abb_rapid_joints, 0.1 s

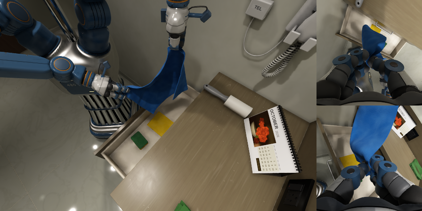R joints -1 69 48 117 27 -21 -41, 341 286 931, 13 85 -52, 85 17 49, 0, tips 0 -7 116, 16 8 120, -17 9 120. L joints 37 -5 -5 102 -14 65 127, 280 496 1099, 9 3 -100, 97 -24 8, 0, tips 0 9 112, 16 -10 114, -15 -10 114. Torso joints 141. Camera 682 422 1420, -48 1 -88, 6 100 -2
T_ROB_R: MoveAbsJ [-1.5,69.0,47.9,116.9,27.2,-20.7,-40.8], vmax, fine, tool0;
T_ROB_R: g_MoveTo 0.0;
T_ROB_R: Set_thumb [0.0,-6.9,116.5];
T_ROB_R: Set_index [16.0,8.2,119.7];
T_ROB_R: Set_middle [-16.8,9.4,120.2];
T_ROB_L: MoveAbsJ [37.0,-5.4,-5.3,102.0,-13.9,65.2,126.7], vmax, fine, tool0;
T_ROB_L: g_MoveTo 0.0;
T_ROB_L: Set_thumb [0.0,9.1,111.6];
T_ROB_L: Set_index [16.4,-9.7,114.1];
T_ROB_L: Set_middle [-15.2,-9.9,114.4];
Set_torso [140.5];

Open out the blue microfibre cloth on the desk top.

T_ROB_R: MoveAbsJ [-3.6,64.0,45.7,118.1,25.8,-20.4,-43.9], vmax, fine, tool0;
T_ROB_R: Set_thumb [0.0,6.4,106.9];
T_ROB_R: Set_index [15.5,-1.7,114.8];
T_ROB_R: Set_middle [-14.7,-2.2,114.4];
T_ROB_L: MoveAbsJ [37.1,-6.3,-5.5,102.9,-13.3,63.4,127.1], vmax, fine, tool0;
T_ROB_L: Set_thumb [0.0,3.2,107.5];
T_ROB_L: Set_index [15.4,-4.4,110.7];
T_ROB_L: Set_middle [-15.0,-4.5,110.9];
